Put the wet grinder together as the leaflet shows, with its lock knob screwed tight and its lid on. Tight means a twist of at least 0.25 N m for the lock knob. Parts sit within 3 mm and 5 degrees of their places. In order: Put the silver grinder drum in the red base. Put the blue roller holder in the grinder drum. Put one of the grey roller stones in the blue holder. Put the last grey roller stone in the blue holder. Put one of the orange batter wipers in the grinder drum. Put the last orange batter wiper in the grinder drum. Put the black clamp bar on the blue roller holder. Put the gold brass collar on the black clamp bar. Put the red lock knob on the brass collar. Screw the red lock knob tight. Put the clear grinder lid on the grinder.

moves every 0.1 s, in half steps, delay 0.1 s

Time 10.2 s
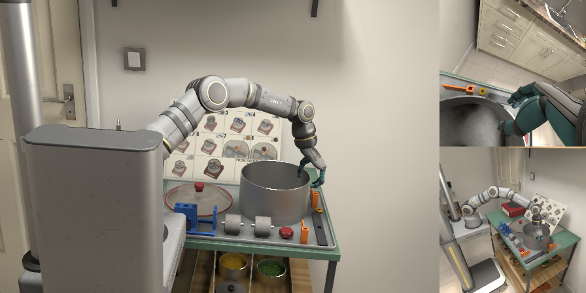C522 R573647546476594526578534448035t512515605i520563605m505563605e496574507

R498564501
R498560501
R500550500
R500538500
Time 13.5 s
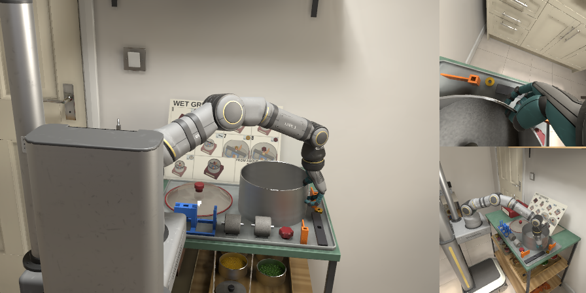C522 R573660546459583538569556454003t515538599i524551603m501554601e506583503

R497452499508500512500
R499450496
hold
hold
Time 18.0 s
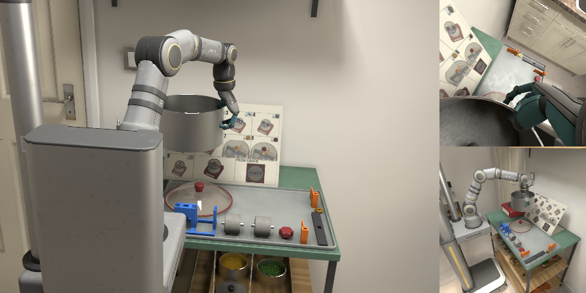C522 R503610573453583531576556466002t515538599i527550602m501555601e468549495

R402444534504492512500
R400442535505492514500
R400444535505494514500
R400446535505494514500
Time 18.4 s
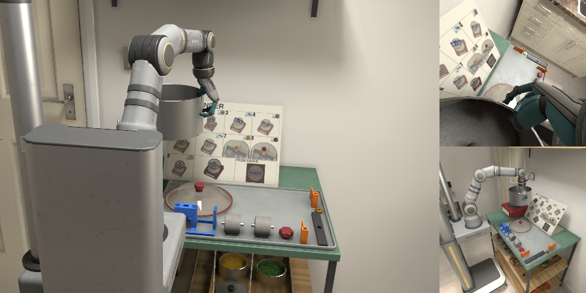C522 R487603579452583529577555469002t515538599i527550602m501555600e464549496

R399448536505494514500
R399452536505492514500
R397456537505492514500
R397458537505492514500
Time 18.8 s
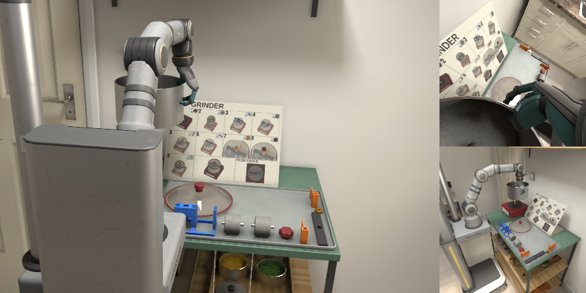C522 R471597586451583527578556472002t515538599i527550602m501555601e460551499

R399460536
R405462534505494514500
R412470532
R428488526
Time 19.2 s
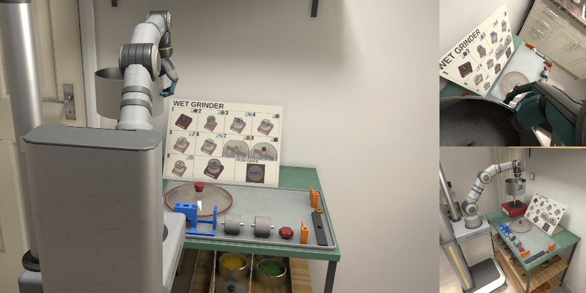C522 R454593592450583526579556475002t515538599i527550602m501555601e456555506

R443508520
R465522512504498512500
R482526505
R494522502
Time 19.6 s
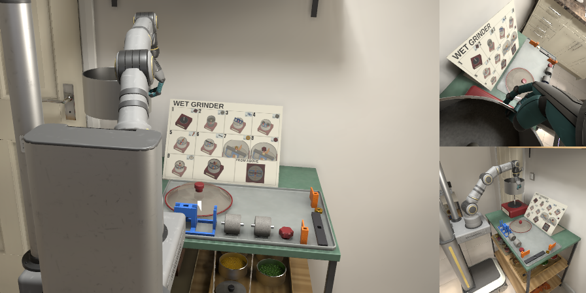C522 R445596596450583525579556476002t515538599i527550602m501555601e452560511

R502514499
R503504498
hold
hold
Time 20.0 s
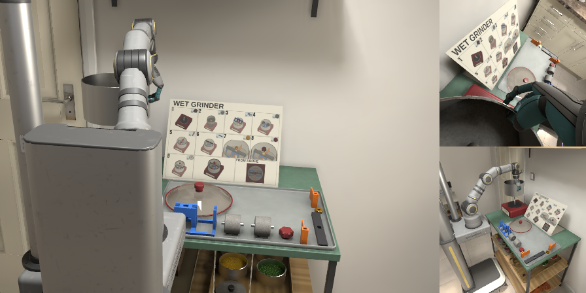C522 R444600596450583525580555476002t515538599i527550602m501555601e452560511

R504490495505500514500
hold
R505488497
hold
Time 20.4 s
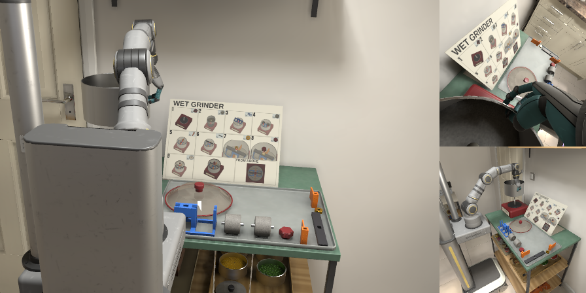C522 R444600596450583525580556476002t515538599i527550602m501555601e452559510

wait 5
R507488495
R510490493
R510494493
R510498493
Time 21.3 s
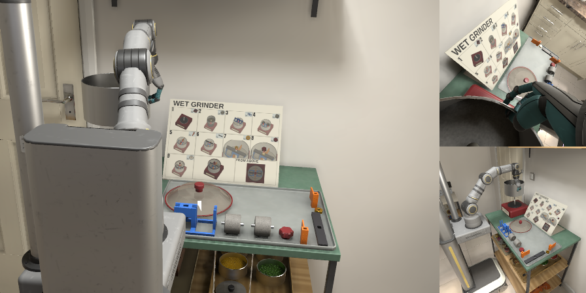C522 R444600596450583525580556476002t515538599i527550602m501555601e452559510

R507500495
R505502497
R504504495
R504504495
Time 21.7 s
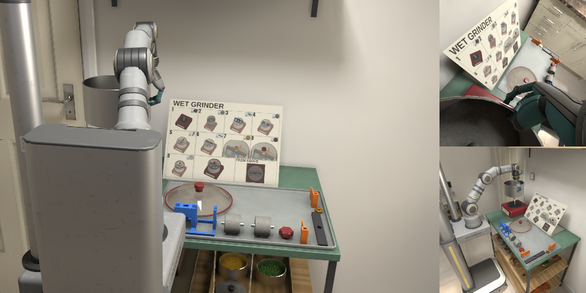C522 R445602596450583525580556476002t515538599i527550602m501555601e452559509

R504504495
R505504497
R505502497
R505504497
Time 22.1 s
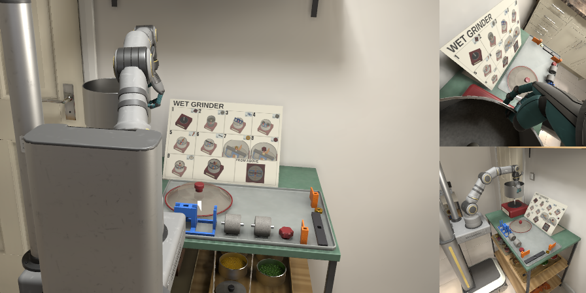C522 R445605596450583525580556476002t515538599i527550602m501555601e452558509

R505502497
R505504497
R504504495
R504504495
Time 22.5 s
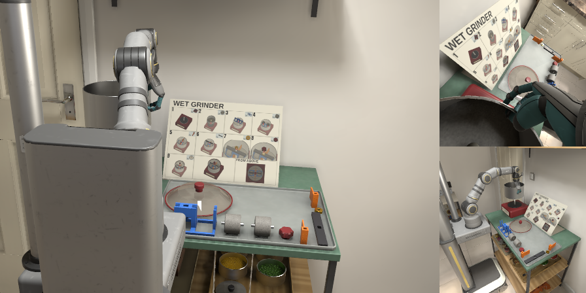C522 R445607596450583525580556476002t515538599i527550602m501555601e452558509

R504502495
R505502497
R505504497
R505504497
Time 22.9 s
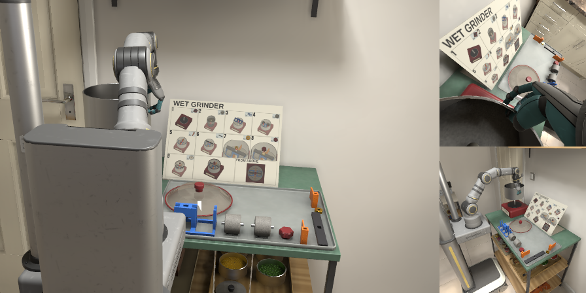C522 R445609596450583525580556476002t515538599i527550602m501555601e452558509

R505504497
R504502495
R504502495
R505502497
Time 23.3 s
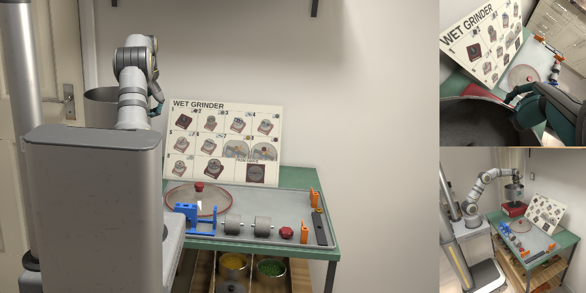C522 R445612596450583525580556476002t515538599i527550602m501555601e452558509

R505504497
R505504497
R504504495
R504504495
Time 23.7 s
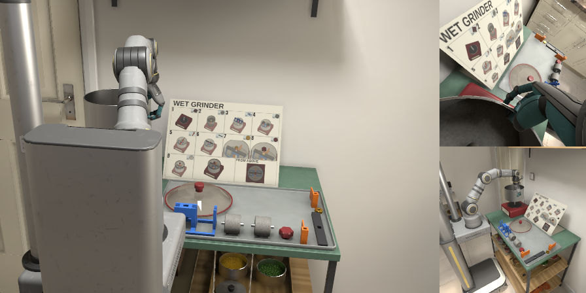C522 R445614596450583525580556476002t515538599i527550602m501555601e452558509

R505504497
R505504497
R505504497
R505504497
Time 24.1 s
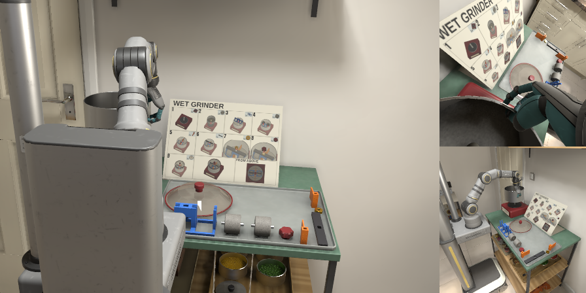C522 R445617596450583525580556476002t515538599i527550602m501555601e452558509

R504502495
R504502495
R504504495
R505504497
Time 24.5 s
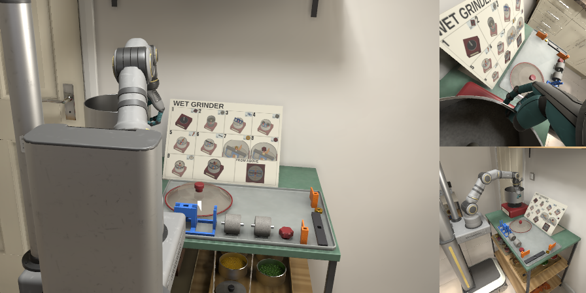C522 R445619596449582526579556476002t515538599i527550602m501555601e451558509

R505504497
R505504497
R505504497
R505504497
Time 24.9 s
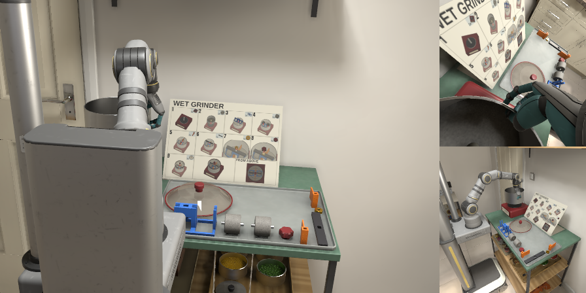C522 R445622596450582526579556476002t515538599i527550602m501555601e451559509

R504502495
R504502495
R504502495
R505504497
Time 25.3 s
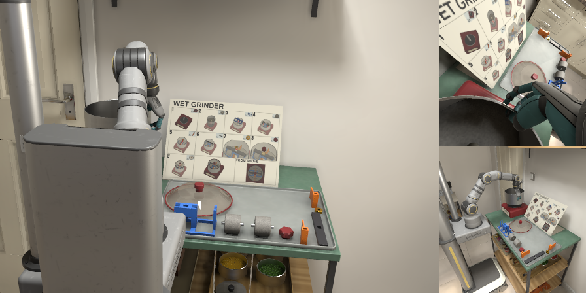C522 R445624596450583525579556476002t515538599i527550602m501555601e451559510

R505504497
R505504497
R505504497
R504504495
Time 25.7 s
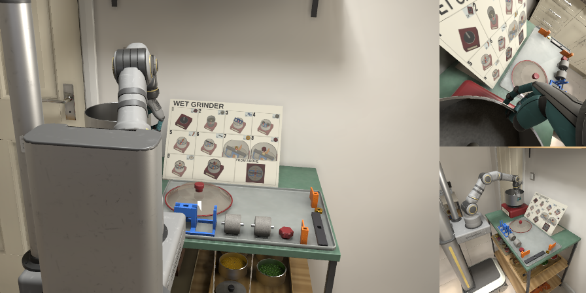C522 R445627596450582526579556476002t515538599i527550602m501555601e451559510

R504504495
R504504495
R505502497
R505504497
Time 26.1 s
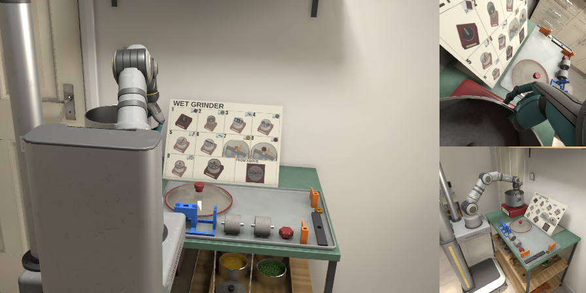C522 R445629596450582526579556476002t515538599i527550602m501555601e451560510

R505504497
R505504497
R505504497
R504502495
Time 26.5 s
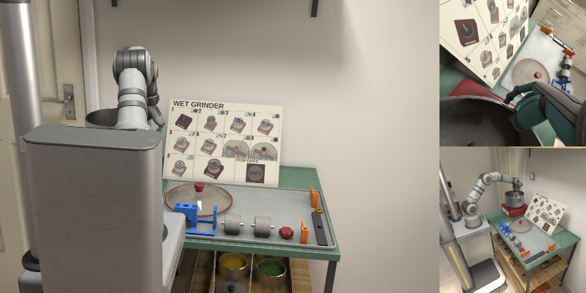C522 R445632596450582525579556476002t515538599i527550602m501555601e451560511

R504502495
R504502495
R505504497
R505504497
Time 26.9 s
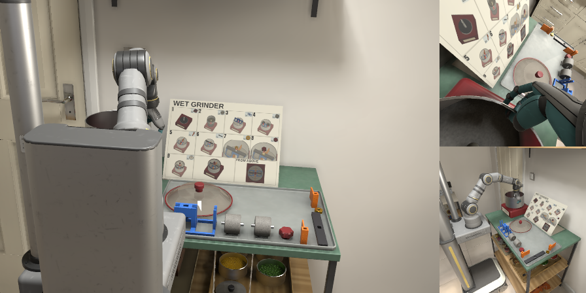C522 R445634596450582526579556476002t515538599i527550602m501555601e451560511

R505506497504500517500
R505508497
hold
R503488498499500503500
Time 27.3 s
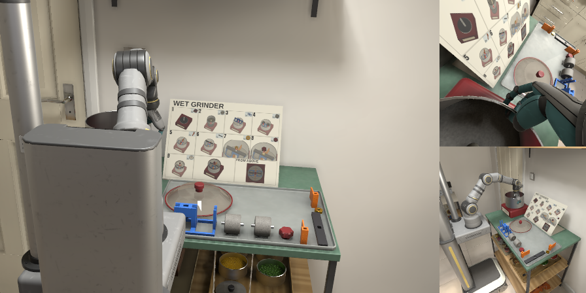C522 R445635596449582527579557477002t515538599i527550602m501554600e451560511

hold
hold
hold
hold
